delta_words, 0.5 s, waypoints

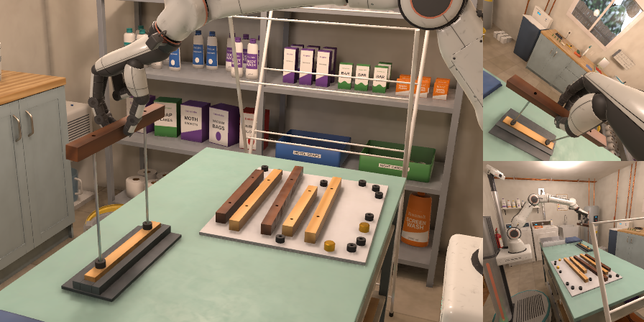R -238 347 1143, -8 100 5, -93 -9 34, 20, tips 21 45 176, 33 86 177, 8 86 178, -14 61 79, -31 60 73. Base. Camera 664, 1 34 94, 100 -2 0

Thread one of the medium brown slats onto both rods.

R left 3 down 95 tipnear 2 tipright 4 close 15t501530489i498487495m500482491r500500500l501500500 B500500500
